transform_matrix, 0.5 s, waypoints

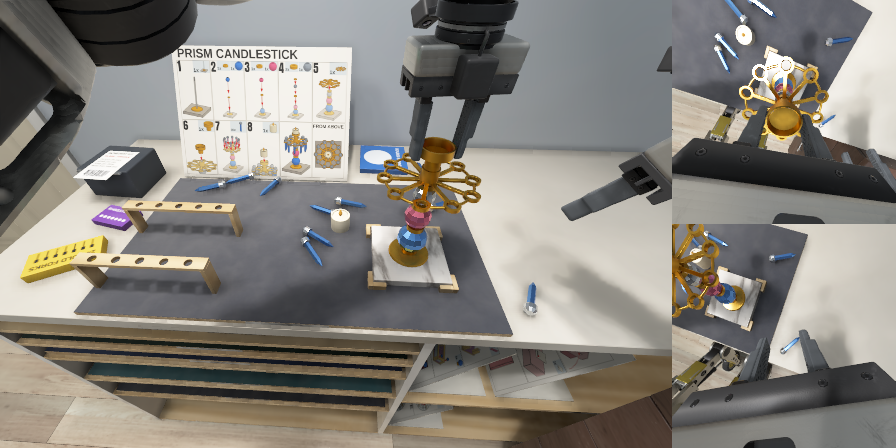R 408 -296 190, 36 23 -90, 52 -85 0, 42. L 458 -108 233, 0 0 -100, 14 -99 0, 45. Base. Head 3 44. Camera 122 5 412, 72 4 -69, 6 -100 0
right matrix: 0.771 0.523 0.362 0.408 0.472 -0.852 0.225 -0.296 0.426 -0.003 -0.905 0.190; gripper: 0.042
left matrix: 0.990 0.142 0.001 0.458 0.142 -0.990 -0.003 -0.108 0.000 0.003 -1.000 0.233; gripper: 0.045
base: 0.000 0.000 0.000
head: 0.058 0.766

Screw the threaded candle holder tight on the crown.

left matrix: 0.613 -0.790 -0.003 0.458 -0.790 -0.613 -0.002 -0.107 0.000 0.003 -1.000 0.233; gripper: 0.037
